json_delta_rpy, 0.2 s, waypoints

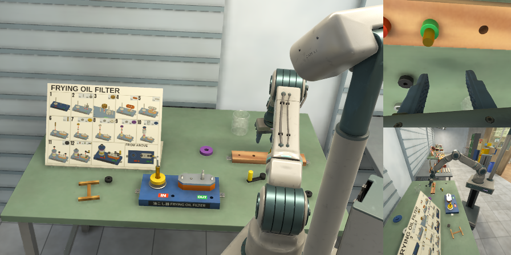R 389 -617 68, 24 -26 -94, 73 69 0, 48. Base. Camera -195 785 1060, 47 -70 -54, -81 -58 4

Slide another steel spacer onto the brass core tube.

{"arm": {"position": {"x": -67.6, "y": -83.8, "z": -26.6}, "rotation": {"roll": -7.4, "pitch": -6.8, "yaw": 5.5}}}
